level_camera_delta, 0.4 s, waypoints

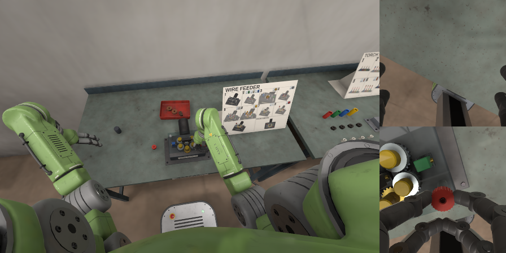R 66 702 312, 0 100 0, 98 0 -18, 19, tips 19 -17 145, 18 18 145, -18 4 145, -18 -5 145. L -472 610 253, 0 100 0, 80 0 61, 126, tips 18 74 147, 18 -74 147, -18 -74 147, -18 74 147. Base. Head -8 58. Camera 825, 0 85 53, 100 0 0

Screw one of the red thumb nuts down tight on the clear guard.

R496498498500517500485t500533480i500454467m500458464r500542464 L500500499500500500500 B500500500 E499499
